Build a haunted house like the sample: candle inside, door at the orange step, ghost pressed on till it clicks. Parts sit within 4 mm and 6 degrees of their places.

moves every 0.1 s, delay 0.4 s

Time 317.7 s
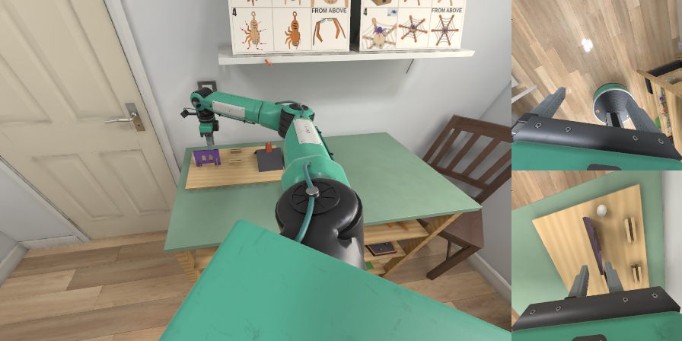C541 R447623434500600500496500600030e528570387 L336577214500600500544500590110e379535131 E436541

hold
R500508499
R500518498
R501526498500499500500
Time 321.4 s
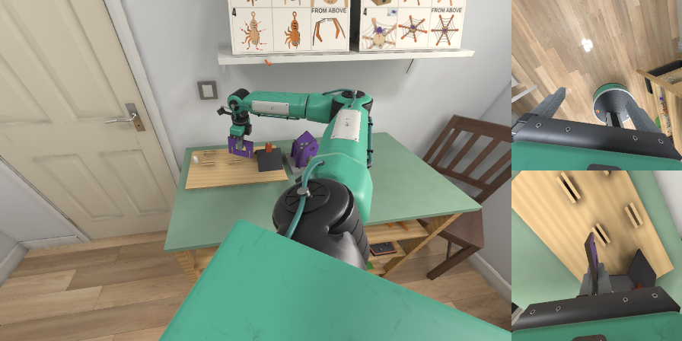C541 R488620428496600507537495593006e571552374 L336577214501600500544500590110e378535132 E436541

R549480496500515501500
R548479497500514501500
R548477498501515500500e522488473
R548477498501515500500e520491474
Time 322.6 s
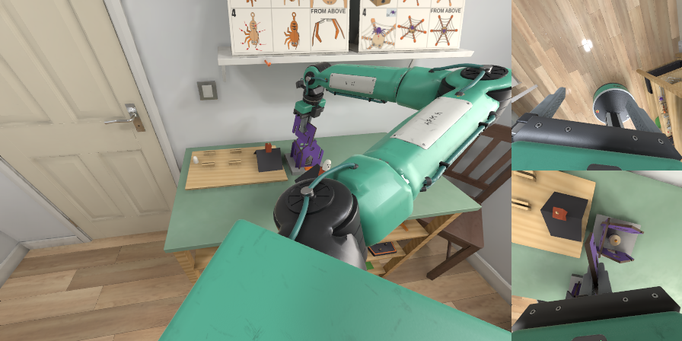C541 R550597426497599512587497549006e601533341 L336577214500600500544500590110e378535132 E436541

R514527523494512499500
R506522519495509499500
R501514513497505500500
R499506505498502500500
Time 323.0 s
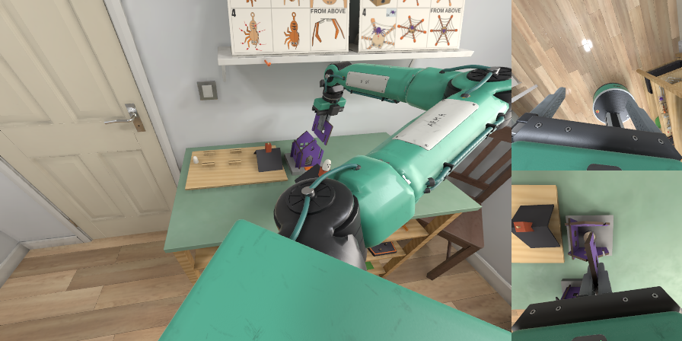C541 R571601433499600507597499525006e600535343 L336577214500600500544500590110e378535132 E436541

hold
hold
hold
hold
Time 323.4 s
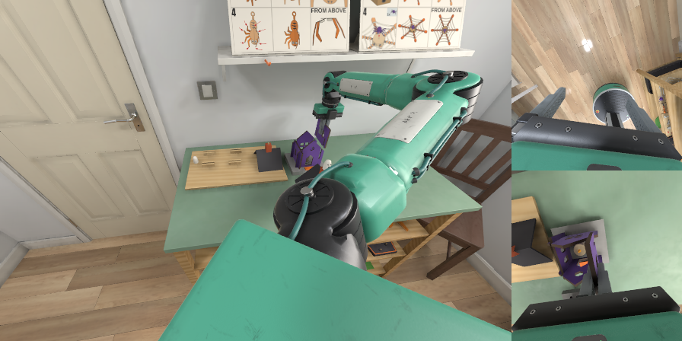C542 R573610440500600500599500513006e595539351 L336577214501600500544500590110e378535131 E436541

hold
R500499499
hold
hold
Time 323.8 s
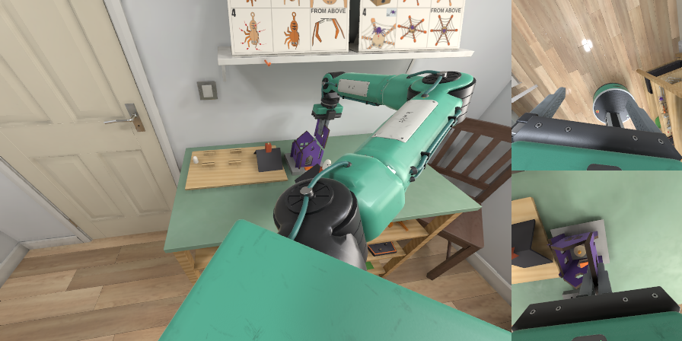C541 R573610440500600500599500513006e595539352 L336577214500600500544500590110e378535132 E436541

R497501498
R494504498501500500500
R496510498
R499517498
R500523499e499509503
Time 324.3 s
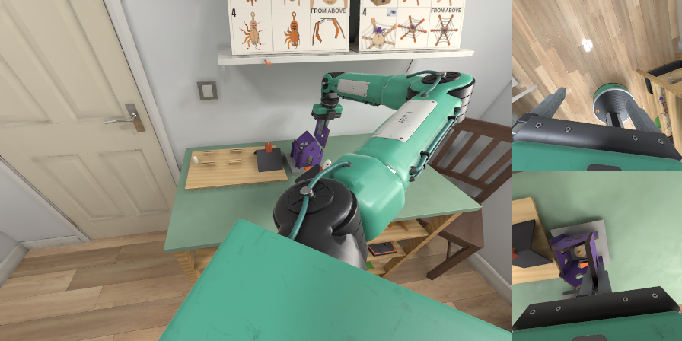C541 R573610441500600500599500513006e595539352 L336577214501600500544500590110e378535132 E436541

R501525499
R501522499
R501516498
R500509499
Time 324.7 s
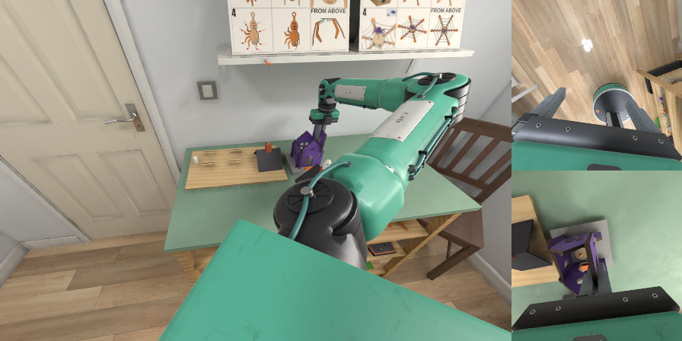C541 R571619440500600500599500513006e594541353 L336577214501600500544500590110e378535132 E436541

hold
hold
hold
hold
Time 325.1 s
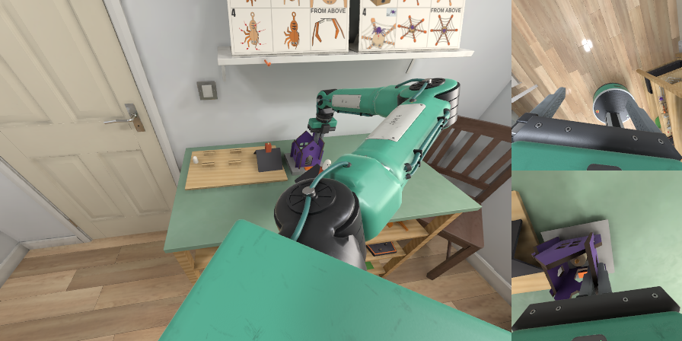C541 R571626440500600500599500513006e593543354 L336577214501600500544500590110e378535132 E436541

R501505499
R501513499
R500519499
R500521499
R500516498
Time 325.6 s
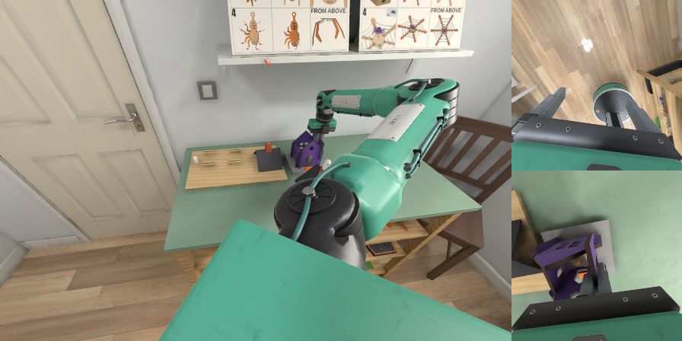C541 R571627440500600500599500513006e593543355 L336577214501600500544500590110e378535132 E436541

R500510498500500500524e499506502
R500504498
hold
R501499499
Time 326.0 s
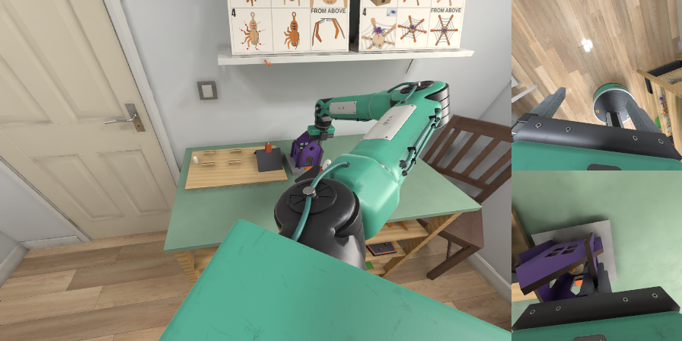C541 R572635440500600500599500513006e592544357 L336577214500600500544500590110e378535132 E436541

hold
hold
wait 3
R501498498
hold
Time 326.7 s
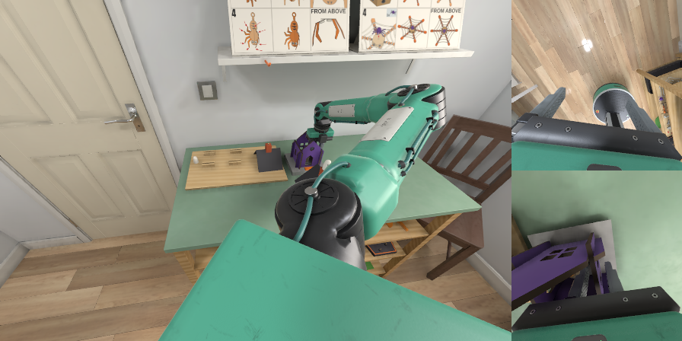C541 R571638440500600500599500513030e592546357 L336577214501600500544500590110e378535132 E436541

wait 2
R501490499
R501480499
R500471498
R499466499500499500500
R495470500500496499500
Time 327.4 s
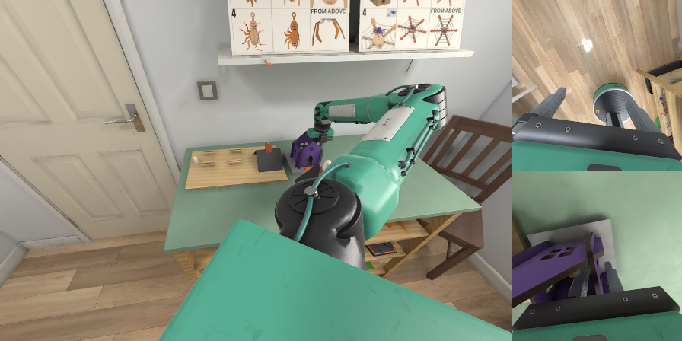C541 R572638440500600500599500513030e592546357 L336577214501600500544500590110e378535132 E436541

R489477500501492498500
R483480498501487496500e499497500
R478480495500484495500
R475483491500483495500
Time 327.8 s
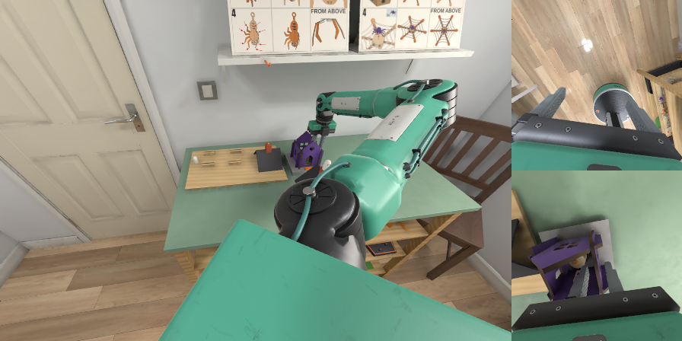C541 R571625440501600500599499515030e593542354 L336577214500600500544500590110e378535132 E436541

R474487489500483495520
R476490489499483495500
R476493490498483495500
R477496493498483495500
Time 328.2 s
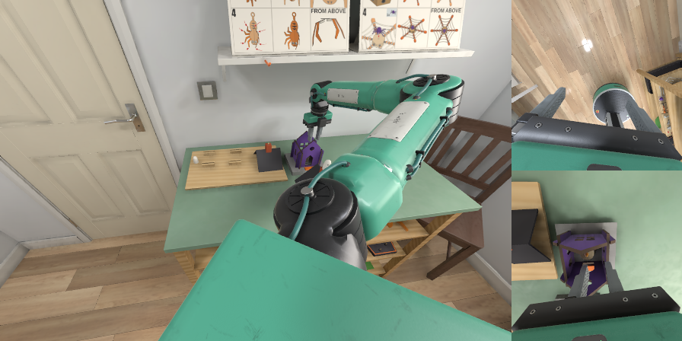C541 R563616439507600501594493535030e593539354 L336577214500600500544500590110e378535132 E436541

R478498496498482495500
R479500498498482495500e490506511
R480501499498483495500e489510513
R480502501497483495500
